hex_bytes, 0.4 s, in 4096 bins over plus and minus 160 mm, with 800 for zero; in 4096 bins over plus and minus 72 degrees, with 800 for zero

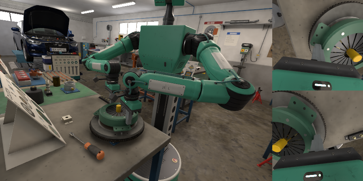R -114 342 731, 2 100 -4, -51 4 86, 0. L -4 340 539, -2 100 5, -51 -5 86, 0. Base. Camera 445, 3 33 94, 100 -9 0

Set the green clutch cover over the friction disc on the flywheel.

82280D868800800800FFF81E7EF869800800800FFF800800800
